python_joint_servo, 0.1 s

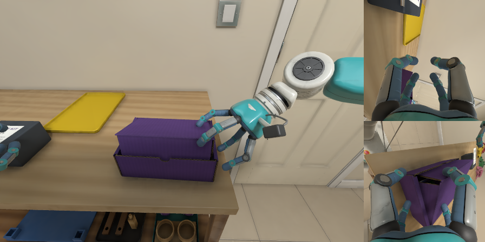R joints 44 41 -59 93 98 -55 6, 408 -71 92, -13 72 -68, 86 42 28, 102, tips 0 -52 123, 53 0 124, 0 63 121, -52 0 123. L joints 4 77 -63 129 -62 -56 -2, 372 346 141, 98 -13 -18, 20 84 50, 38, tips 0 26 123, 25 0 123, 0 -25 123, -25 0 123. Torso joints 583. Base. Head 0 36. Camera 163 0 333, 81 0 -58, 0 -100 0
right.servo_j([0.761, 0.722, -1.025, 1.626, 1.718, -0.954, 0.111])
right.gripper.move(0.102)
right.move_thumb(0.000, -0.052, 0.123)
right.move_index(0.053, 0.000, 0.124)
right.move_middle(0.000, 0.063, 0.121)
right.move_ring(-0.052, 0.000, 0.123)
left.servo_j([0.067, 1.338, -1.094, 2.256, -1.085, -0.986, -0.028])
left.gripper.move(0.038)
left.move_thumb(0.000, 0.026, 0.123)
left.move_index(0.025, 0.000, 0.123)
left.move_middle(0.000, -0.025, 0.123)
left.move_ring(-0.025, 0.000, 0.123)
torso.move(0.583)
base.move(0.000, 0.000, 0.000)
head.move(0.000, 0.620)

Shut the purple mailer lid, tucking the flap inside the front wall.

right.servo_j([0.751, 0.720, -1.056, 1.642, 1.644, -0.917, 0.129])
right.gripper.move(0.072)
right.move_thumb(0.000, -0.053, 0.123)
right.move_index(0.050, 0.000, 0.123)
right.move_middle(0.000, 0.032, 0.122)
right.move_ring(-0.053, 0.000, 0.123)
left.servo_j([0.086, 1.373, -1.146, 2.230, -1.113, -1.043, -0.229])
left.gripper.move(0.037)
torso.move(0.581)
head.move(0.002, 0.620)
